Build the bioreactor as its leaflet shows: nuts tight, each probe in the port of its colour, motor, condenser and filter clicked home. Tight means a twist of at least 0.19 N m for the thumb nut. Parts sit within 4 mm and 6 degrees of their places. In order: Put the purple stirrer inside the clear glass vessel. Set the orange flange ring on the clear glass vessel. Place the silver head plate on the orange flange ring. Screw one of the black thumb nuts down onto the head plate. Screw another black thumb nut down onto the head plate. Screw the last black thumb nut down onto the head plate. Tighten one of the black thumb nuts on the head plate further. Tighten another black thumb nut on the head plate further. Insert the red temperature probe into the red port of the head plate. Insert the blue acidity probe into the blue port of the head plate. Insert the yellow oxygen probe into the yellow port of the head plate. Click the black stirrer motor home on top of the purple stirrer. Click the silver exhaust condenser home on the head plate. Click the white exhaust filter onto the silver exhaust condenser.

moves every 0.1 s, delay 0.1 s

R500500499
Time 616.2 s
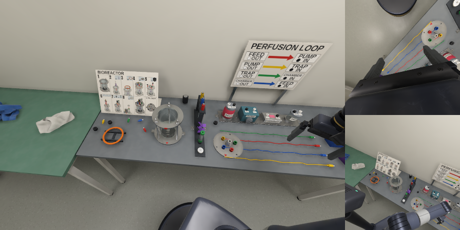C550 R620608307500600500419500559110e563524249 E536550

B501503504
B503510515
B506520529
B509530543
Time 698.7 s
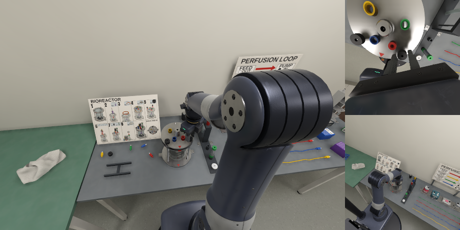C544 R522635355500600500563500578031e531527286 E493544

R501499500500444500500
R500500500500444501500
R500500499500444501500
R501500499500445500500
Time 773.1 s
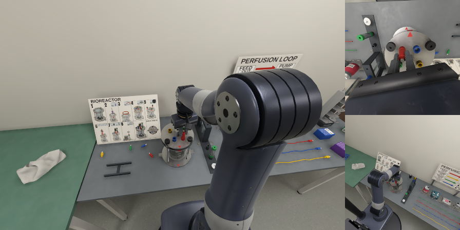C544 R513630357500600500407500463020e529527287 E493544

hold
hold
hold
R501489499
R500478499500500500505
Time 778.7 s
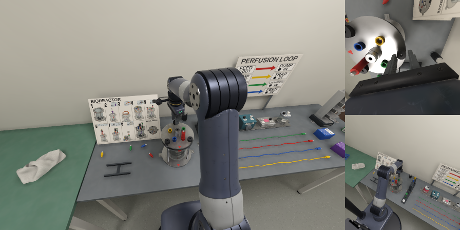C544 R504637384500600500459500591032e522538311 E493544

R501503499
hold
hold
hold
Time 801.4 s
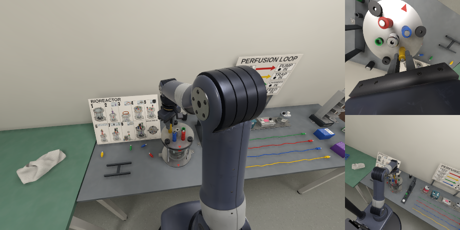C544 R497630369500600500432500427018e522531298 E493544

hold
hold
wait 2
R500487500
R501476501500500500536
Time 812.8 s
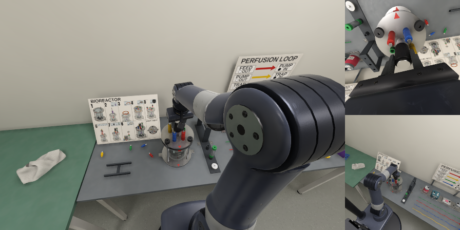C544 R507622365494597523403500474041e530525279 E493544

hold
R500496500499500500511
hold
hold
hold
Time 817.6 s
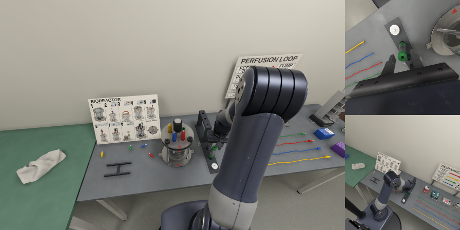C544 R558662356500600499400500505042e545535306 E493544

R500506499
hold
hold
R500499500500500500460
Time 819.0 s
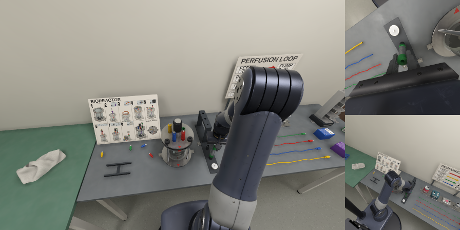C544 R558661355500600499400500505023e545534306 E493544

R501483500
R500490500
hold
hold
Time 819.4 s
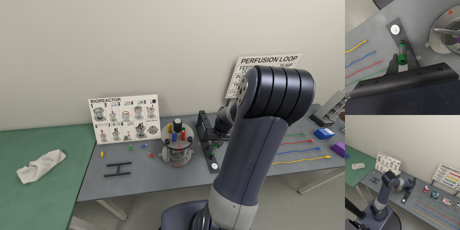C544 R558656356500600499400500505023e544533302 E493544

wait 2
R500488499500501500500
R498476500500503500500
R494464502500508500500
R490458503500512500500
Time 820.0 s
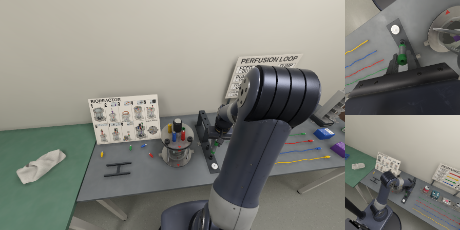C544 R557651356500600499400500507023e543531299 E493544

R484455505500514500500
R479455507500515500500
R474457509500516500500
R470461510500516500500
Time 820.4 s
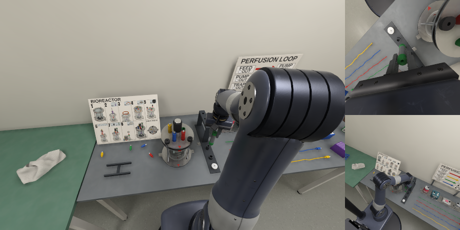C544 R551632358500600499404500527023e538527288 E493544

R466466512500516500500
R463469513500516500500
R460474515500516500500
R459479515500515501500
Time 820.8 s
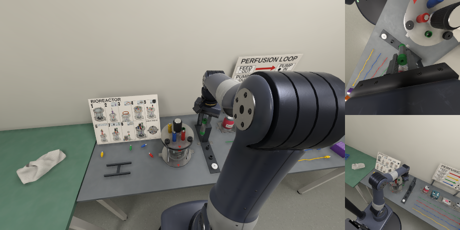C544 R536617363501600499413501550023e534526285 E493544

R461486514501513501500
R466493512501511500500
R475500508500507500500
R485505505
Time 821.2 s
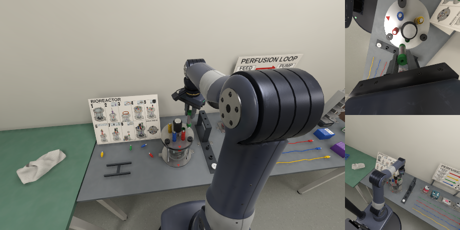C544 R519610370501600500425501566023e531527289 E493544

R494506502
R498505501
hold
hold
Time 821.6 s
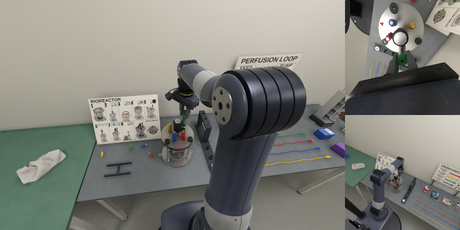C544 R515613371500600500427501568023e529528292 E493544

R501499499
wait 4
R501500499
hold
R501499499
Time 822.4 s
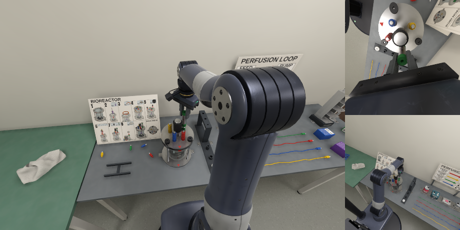C544 R515613371500600500427500568023e529528292 E493544

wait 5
R501504500
R501508500500501501500
R501509500
R501508499
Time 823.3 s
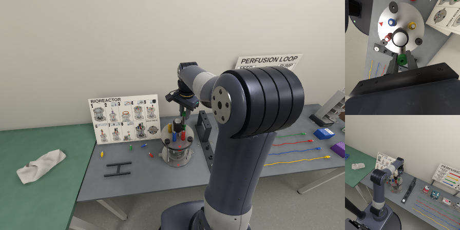C544 R515615371500600500427500568023e529529292 E493544

R500508499
R500508499
hold
hold
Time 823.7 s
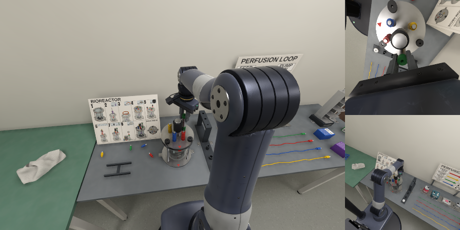C544 R515619371499600500427500569023e529529293 E493544

hold
R501504499
R501507499
R501510500
R501513500
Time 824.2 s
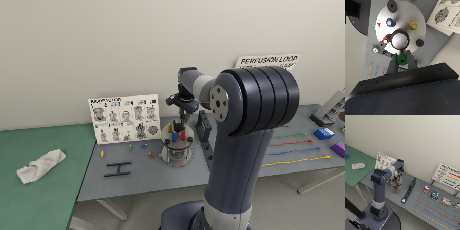C544 R515619372499600500427499569023e529529294 E493544

R500513499
hold
hold
R500508500
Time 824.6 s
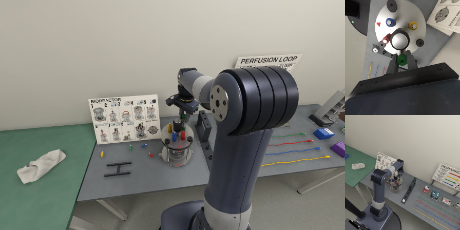C544 R515620372500600500427499569023e529529294 E493544

R500504500
R500501500
R500497500
hold
hold
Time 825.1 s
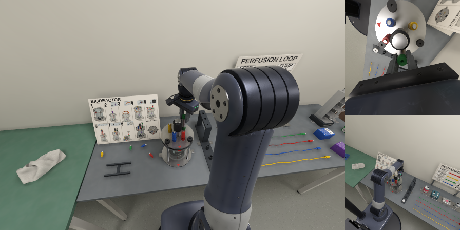C544 R515620371499600500427500569023e529529293 E493544

R500497500500499500511
hold
R500498499500500500500
R501500499
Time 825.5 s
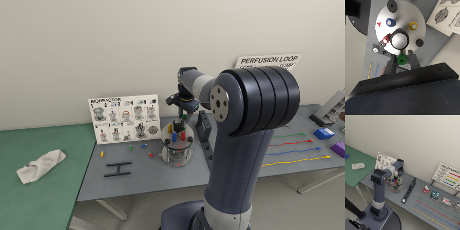C544 R515619371499600500427500568034e529529293 E493544

hold
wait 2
R501488499
R501476499500500500518
R504473497
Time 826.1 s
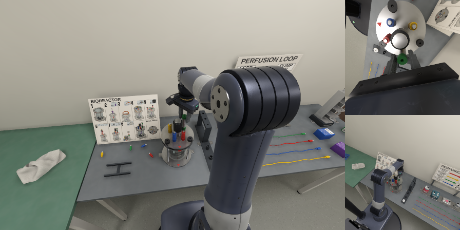C544 R515617371500600500427500569034e529529292 E493544

R510478493
R522488485500499500500
R532499478500498500500
R539509474500497500500
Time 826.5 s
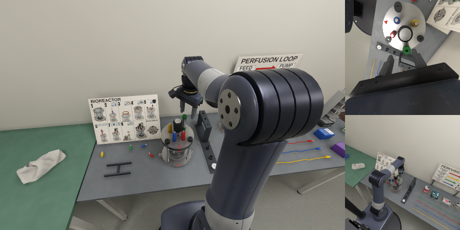C544 R520608368500600500427500568052e531527287 E493544

R539517473500497500500
R538525474500497500500
R536529476500497499500
R534534478500497499500
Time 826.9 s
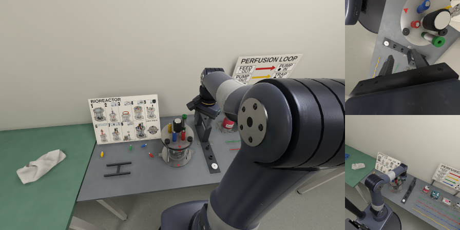C544 R536615357499600500424499565052e535525278 E493544

R530537480500497500500
R526541482500497500500
R524543484500497499500
R520545486500497499500
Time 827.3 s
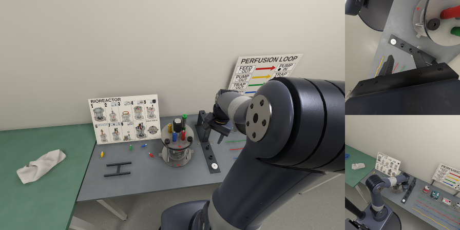C544 R549632348499600500421499561052e537525279 E493544

R517547489500497500500
R514550491500497500500
R511550493500498499500
R507547495500498499500
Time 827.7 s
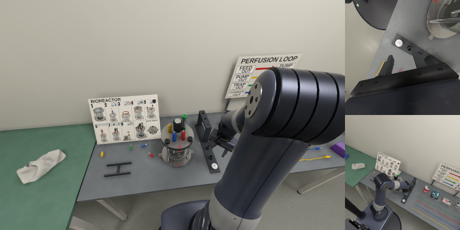C544 R557653343499600500418499557052e542528291 E493544

R504541497500498500500
R503532498
R501521499
R500513500
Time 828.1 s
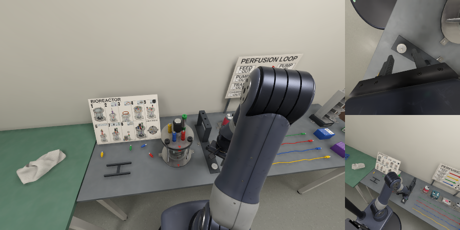C544 R559671341499600500417500556052e548535306 E493544

R500508500
hold
hold
hold
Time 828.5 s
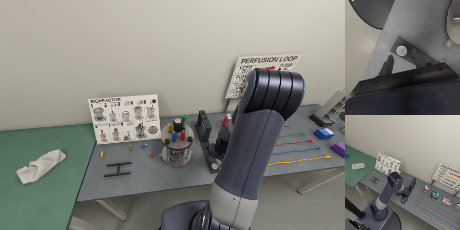C544 R559675341499600500417500556052e549538310 E493544

R500500500500499500500
hold
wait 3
R501509498
R502519497501500499500
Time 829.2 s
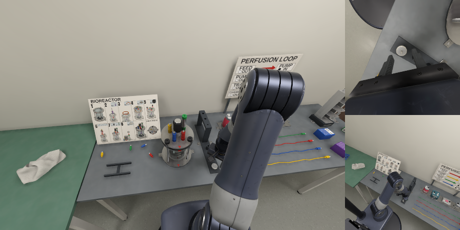C544 R559675341499600500416500555052e549538310 E493544

R502521498
R501516500500500500500
R500508500
hold
